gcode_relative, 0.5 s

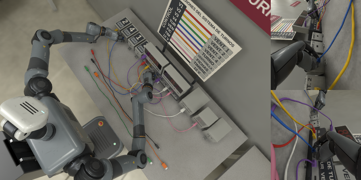R 657 41 864, 70 1 -71, 26 92 27, 0, tips 14 36 122, 25 59 124, 6 45 63, -14 43 56. L 662 420 864, 69 -2 -72, -27 92 -28, 0, tips 14 -36 122, 25 -59 124, 6 -45 63, -14 -43 56. Base. Camera 289 -247 1982, 18 24 -95, 80 -60 0

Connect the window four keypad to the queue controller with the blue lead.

T1 G91 G1 X10.5 Y-2.2 Z-3.9 A0.5 B0.4 C0.1 S0.0
T2 G91 G1 X10.3 Y0.7 Z-3.2 A0.2 B0.4 C1.2 S0.0
M100 (base) -0.2 0.0 0.0
